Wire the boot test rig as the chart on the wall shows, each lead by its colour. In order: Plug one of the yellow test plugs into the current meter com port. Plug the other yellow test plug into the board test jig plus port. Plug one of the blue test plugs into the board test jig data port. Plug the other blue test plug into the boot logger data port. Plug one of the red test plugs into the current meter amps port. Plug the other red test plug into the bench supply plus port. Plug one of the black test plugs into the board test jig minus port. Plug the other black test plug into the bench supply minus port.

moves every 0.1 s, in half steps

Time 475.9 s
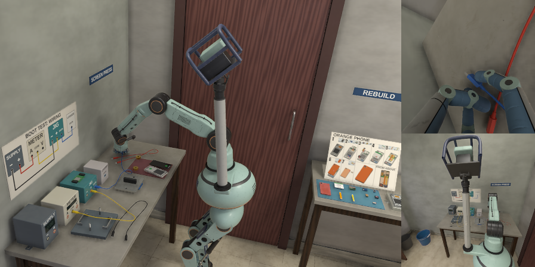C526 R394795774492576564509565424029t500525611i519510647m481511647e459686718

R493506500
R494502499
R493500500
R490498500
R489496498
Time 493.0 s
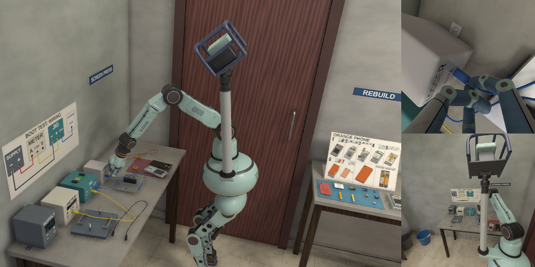C526 R395790690460592500589539477013t500525609i507506641m494506642e475669710

R502500499499500498500
hold
hold
hold
hold
Rt500500497i506503499m494503499
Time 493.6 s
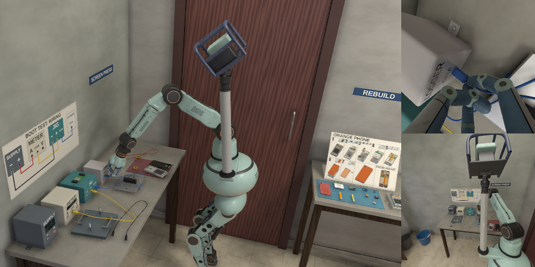C526 R396791689461592499590538477011t500525609i507503641m494503641e475668710

hold
Rt500500498i506504499m494504499
Ri508505501m491505502
Rt500500501i508505505m491506505
Ri503502504m496503504
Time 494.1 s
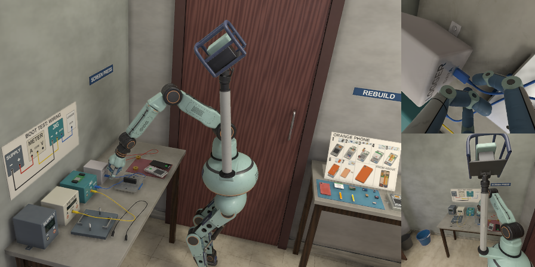C526 R395790689461592499590538477025t500525607i516508641m484508642e475669710

Rt500500502
Rt500500502i499500502m500500502
Rt500500503i501501503m499501503
Rt500500503m499501502
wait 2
R509490499500504500500
R518474498500512500500
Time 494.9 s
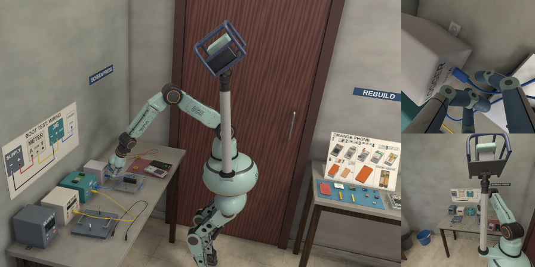C526 R396790689461592500589538476030t500526611i519510647m481511646e476668710

R527458496501524502500
R537448497501536502500
R540442502503550501500
R541442506503560501500
R536448510503566501500
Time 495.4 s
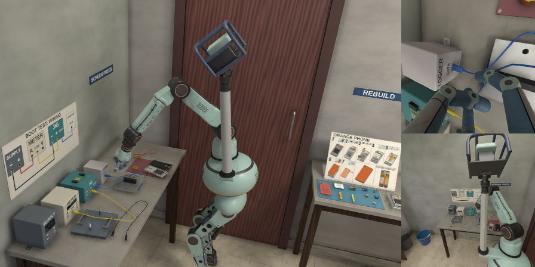C526 R404777690462591514576540449030t500526611i519510647m481511646e485657707

R531454513503568501500
R526458514504568499500
R525460512504568499500
R523464513504568499500
R521468517504568499500
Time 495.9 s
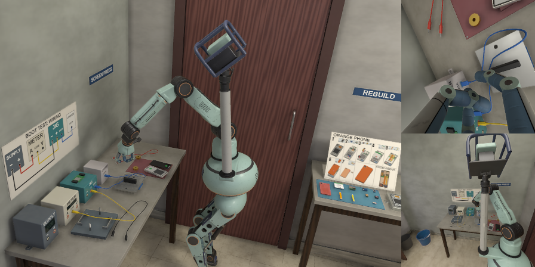C526 R413764694477590537530542415030t500526611i519510647m481511646e488655704

R519470521503566498500
R517470522503568498500
R514474524503568498500
R512476528502566496500
R511480531501566497500
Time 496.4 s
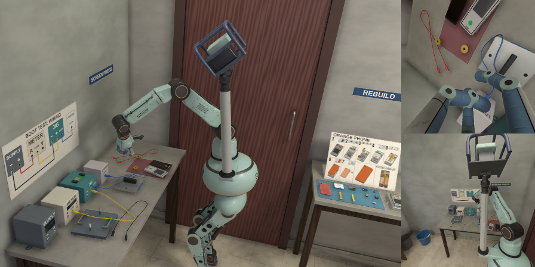C526 R419755701509589545469545416030t500526611i519510647m481511646e484659706

R511482534501568497500
R509486538501566497500
R505488540501566497500
R505490543501566497500
R503494544499566498500
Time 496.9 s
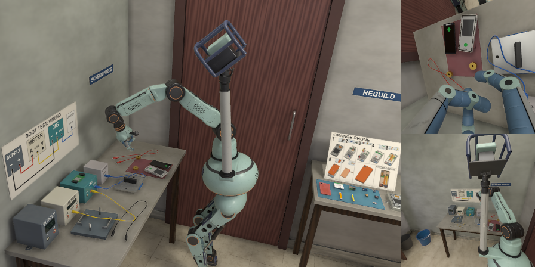C526 R422751711536588530426547452030t500526611i519510647m481511646e478664714

R501496548499568498500
R500500549499568498500
R497504548499566498500
R498506547499566498500
R496508547499566498500
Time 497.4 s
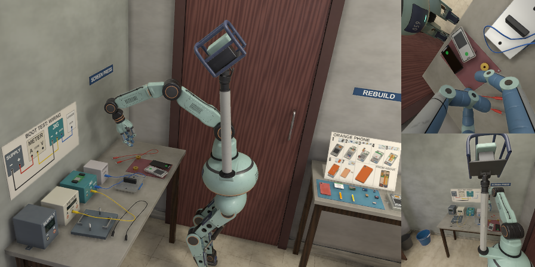C526 R422752724548588501412548507030t500526611i519510647m481511646e474667727

R493510543499566498500
R492514542497566499500
R491518540496566498500
R488520540496566498500
R487522538496566498500
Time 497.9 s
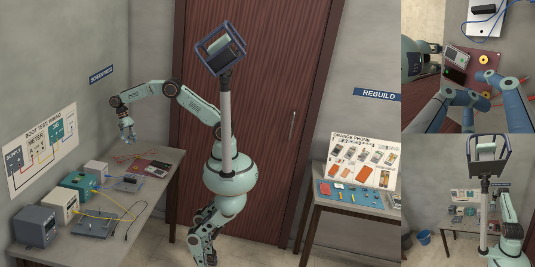C526 R419756734540586470434550556030t500526611i519510647m481511646e474669741

R488524535496568498500
R487526533493568497500
R484528533493566500500
R483530531493566500500
R482532530493566500500
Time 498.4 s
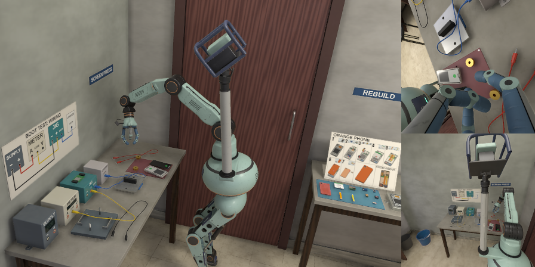C526 R414763742514583446482555581030t500526611i519510647m481511646e477668752

R482534527494566502500
R482538527492566503500
R483540524493566505500
R480544521493568505500
R477548516493566505500
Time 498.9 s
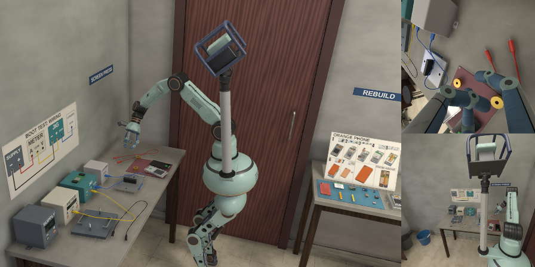C526 R408774749476579443532561572030t500526611i518510647m481511646e481666757

R475556510496560505500
R477560501498554504500
R482550495499536503500
R487536492501518502500
R493520493501506502500
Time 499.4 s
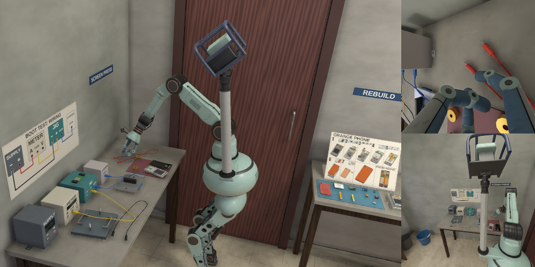C526 R402788750453577456556564552030t500526611i518510647m481511646e478669757

hold
hold
hold
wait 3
R499498498
hold
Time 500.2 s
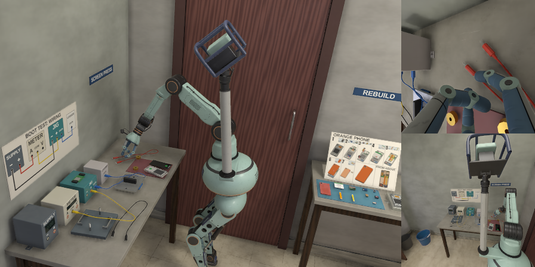C526 R401788750453577456556564552030t500526611i518510647m481511646e478670756

hold
hold
R492510491500502500500
R482522481
R475532474500504500500
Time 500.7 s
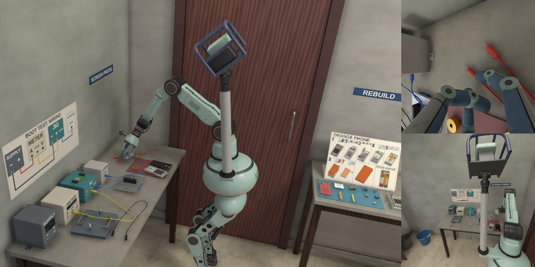C526 R399791747452577457557564551030t500526611i518510647m481511646e476672755

R476536475500504500500
R485536486
R494532495
R500520500
Ri500503501m500502502
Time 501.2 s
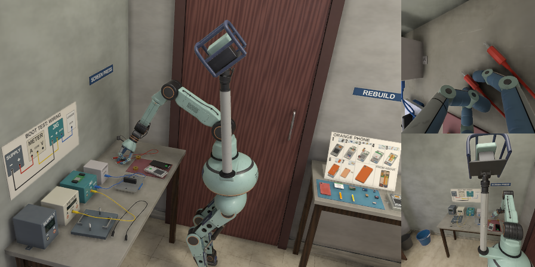C526 R396798744452577458558564551027t500526611i518507646m482507645e472678754

Ri501507502m499506503
Ri501511503m500509503
Ri491503501m509502501
Ri488498496m514496493
Rm513496493
Ri496501499m506499496
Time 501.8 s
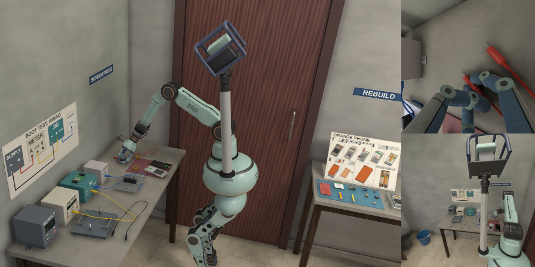C526 R396799744452577458558564551018t500526611i512505644m489505644e472678754

Ri498504501m506501498
Ri499505501m507501498
Ri500505501m507500497
Rt500500499i500505501
Rt500500497
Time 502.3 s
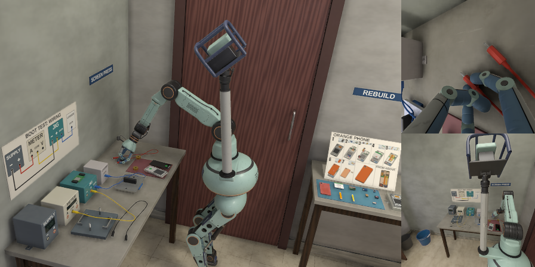C526 R396799744452577458558564551018t500525611i513505645m490505644e472678754

Ri501505502m507499497
Rt500499497
Ri502506502
Rt500500499m506499497
Ri503506502
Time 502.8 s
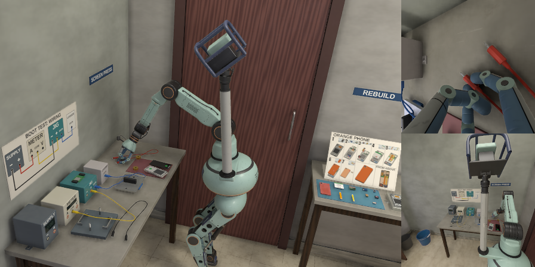C526 R396798744452577458558564551018t500525607i513506645m490505643e472678754

Rt500500501i487496494m512495493
Rt500500502i486496493m512495493
hold
Ri487498494m511498494
Rt500500498i488499494
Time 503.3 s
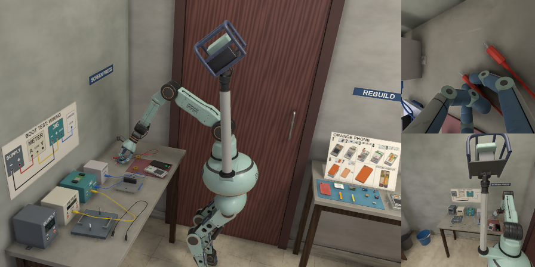C526 R396799744452577458558564551016t500525609i512504644m491502642e472678754

Rt500500497m511499494
hold
Ri488498494
hold
hold
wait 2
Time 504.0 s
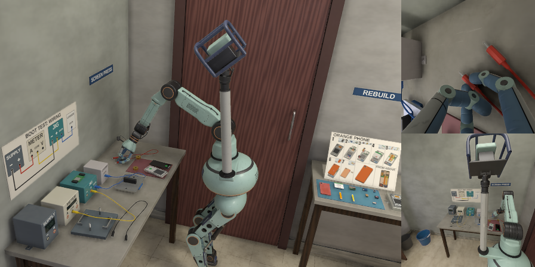C526 R396799744452577458558564551016t500525606i512504644m491502642e472678754

R501478502500502500500
R501454504498504501500
R500430507
R499414513500504500500
R500402522500506500500
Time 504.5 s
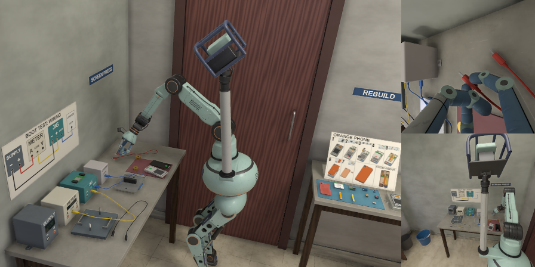C526 R396782747450576459559565548016t500525606i512504644m491502642e478668753

R500392532498506501500
R497382538498508501500
R496376539498510501500
R495372535498510501500
R493368532498510504500
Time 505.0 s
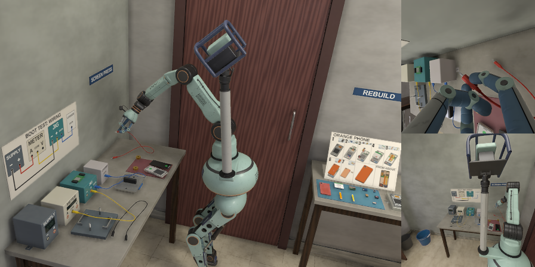C526 R395748757445575463562566542016t500525606i512504644m491502642e492652751

R493374522498510504500
R492376513498512504500
R489376505496514505500
R489378502495514506500
R488376501496514508500
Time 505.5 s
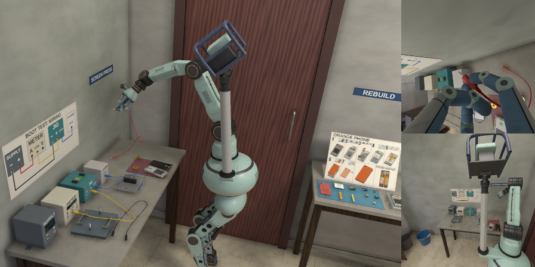C526 R392717759438571467563570533016t500525606i512504644m491502642e505641746

R487376502496514508500
R483380497496514508500
R477382494497514509500
R473386489496514512500
R471394486495514511500
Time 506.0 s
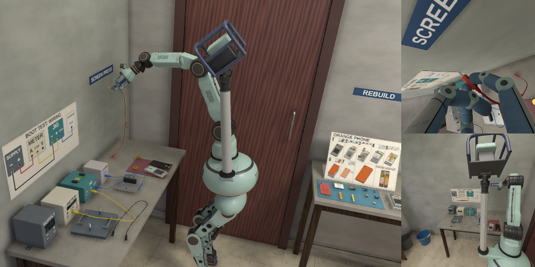C526 R386681758427564475561577521016t500525606i512504644m491502642e512637742

R469400483497512509500
R467404484498512511500
R474410486496512512500
R479414490496510512500
R487418495498508511500
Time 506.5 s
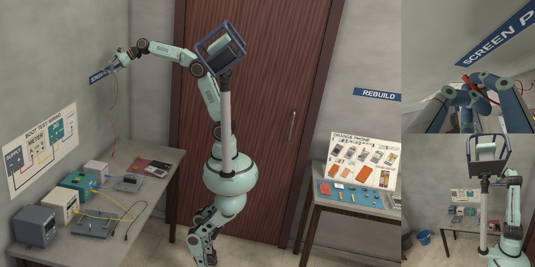C526 R379655755419556481555583512016t500525606i512504644m491502642e510637740

R494424499498508511500
R498426501498508511500
R504426502497506509500
R513432505498506508500
R525434512498506508500
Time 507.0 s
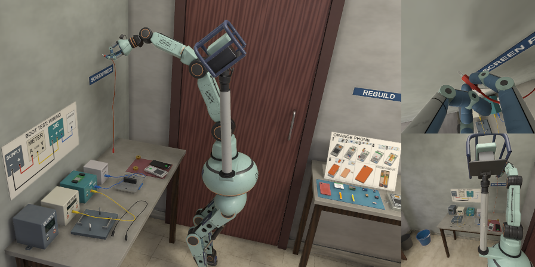C526 R380635756414549486548587507016t500525606i512504644m491502642e510637740

R540440519500506507500
R550448524499504506500
R559456525499504503500
R562462528499506503500
R564468529499506503500
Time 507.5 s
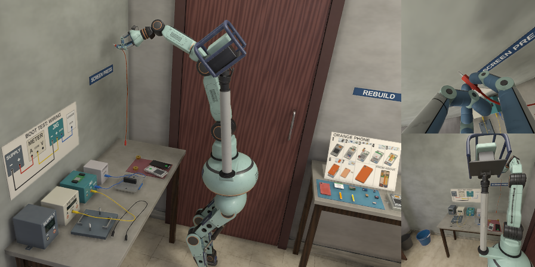C526 R395622763411544490544590504016t500525606i512504644m491502642e521633738

R568472531501504502500
R566478530501504502500
R564484529499504503500
R560490527
R553494524500502500500
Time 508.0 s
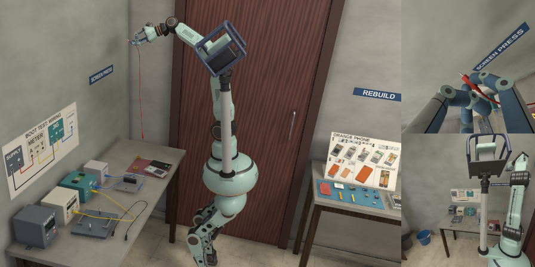C526 R413617771410542492542591503016t500525606i512504644m491502642e533629734

R545496520500504500500
R537496516
R527496511
R517498510500502500500
R508500504
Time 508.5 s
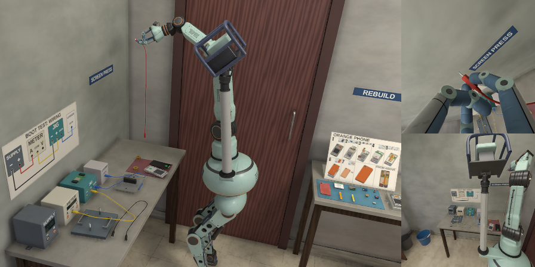C526 R421616775409542494542591502016t500525606i512504644m491502642e538628730

R503500501
hold
hold
hold
hold
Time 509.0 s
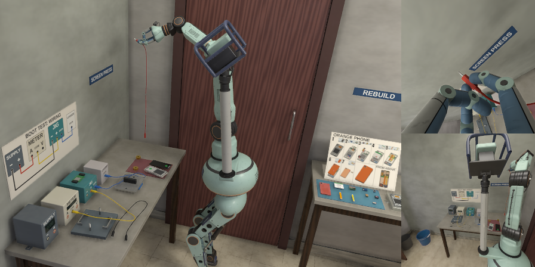C526 R421616775409542494542591502016t500525606i512504644m491502642e539628730

B500502500
B500503500
B500505500
B500506500
B500508500
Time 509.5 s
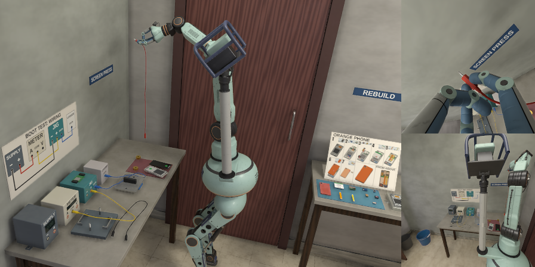C526 R420616773409542494542591502016t500525606i512504644m491502642e538628728

B500509500
B500511500
B500512500
B500513500
B500515500
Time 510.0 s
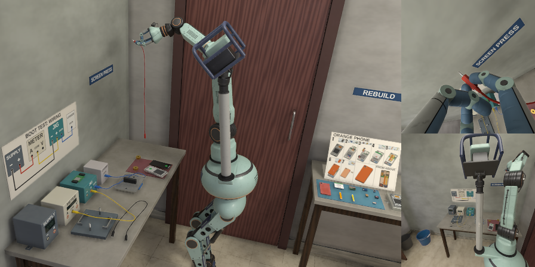C526 R419616766409542494542591502016t500525606i512504644m491502642e537628722

B500517500
B500518500
B500519500
B500521500
B500523500
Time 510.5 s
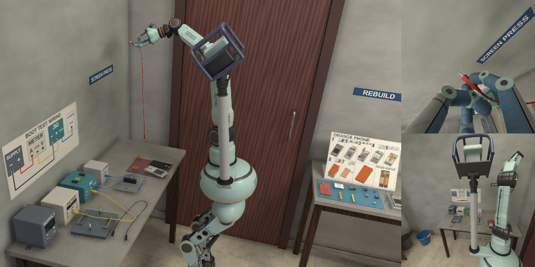C526 R417616756409542494542591502016t500525606i512504644m491502642e535628712

B500524500
B500525500
B499526500
B499527500
B500528500
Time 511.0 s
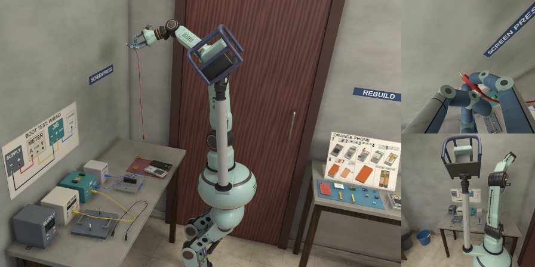C526 R414616742409542494542591502016t500525606i512504644m491502642e532628698

B500529500
B500531500
B500532500
B500532500
B500533500
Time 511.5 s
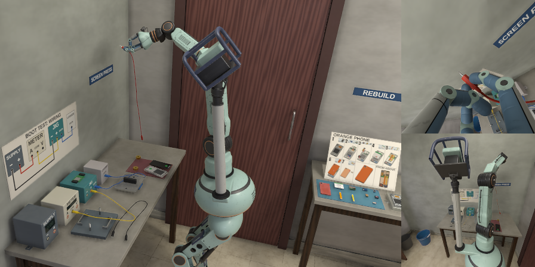C526 R410616725409542494542591502016t500525606i512504644m491502642e528628682

B500534500
B500536500
B500536500
B500536500
B500537500
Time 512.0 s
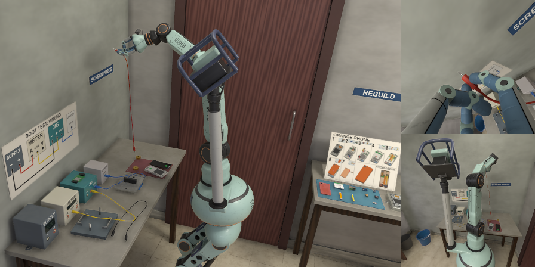C526 R406616706409542494542591502016t500525606i512504644m491502642e524628662

B499538500
B499538500
B500539500
B500539500
B500539500
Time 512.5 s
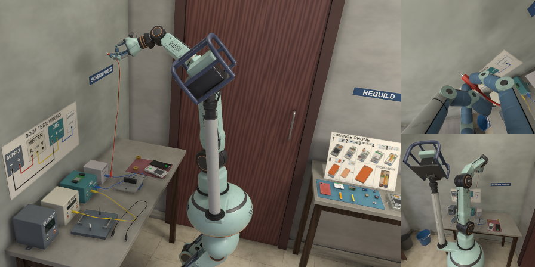C526 R401616684409542494542591502016t500525606i512504644m491502642e519628641

B500539500
B500540500
B500541500
B500541500
B500541500
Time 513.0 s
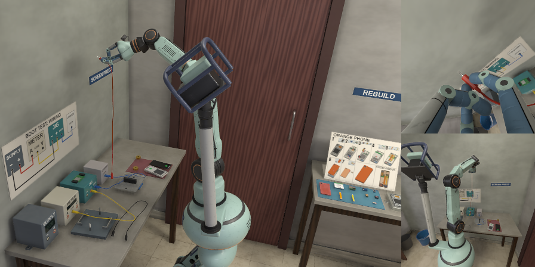C526 R396616662409542494542591502016t500525606i512504644m491502642e515628620

B499540500
B499540500
B500540501
B500540501
B500540500
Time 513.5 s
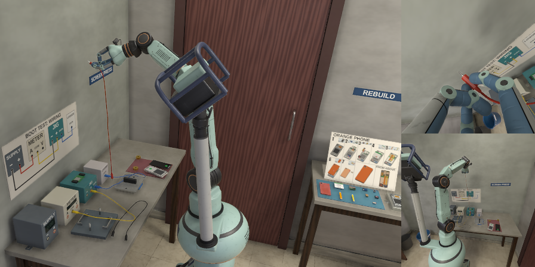C526 R391616640409542494542591502016t500525606i512504644m491502642e510628598

B500539499
B500539500
B500539500
B500538500
B500537500
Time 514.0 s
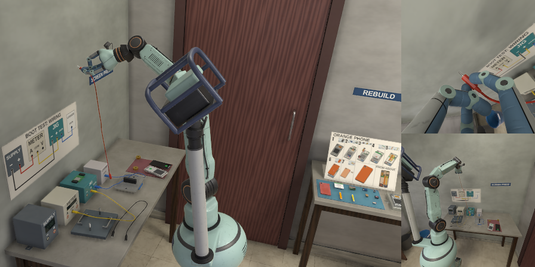C526 R387616619409542494542591502016t500525606i512504644m491502642e505628577

B500537500
B499536500
B499536500
B500535500
B500534500
